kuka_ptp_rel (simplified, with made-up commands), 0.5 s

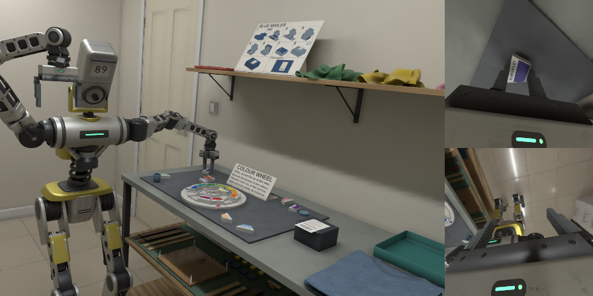R joints -8 144 54 96 -28 108 -132, 283 -190 450, 0 0 -100, 0 -100 0, 110. L joints 79 123 -114 48 -63 70 29, -66 757 30, 0 0 -100, 94 34 0, 37. Torso joints 384. Base. Camera 1523 -562 598, -73 65 -20, 65 76 9

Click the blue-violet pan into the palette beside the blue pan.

R: PTP_REL {A1 0.00, A2 0.00, A3 0.00, A4 -0.05, A5 0.00, A6 0.04, A7 -0.02}
L: PTP_REL {A1 -4.33, A2 2.68, A3 7.06, A4 4.48, A5 -2.05, A6 2.65, A7 3.20}
L: GRIP(1.0)
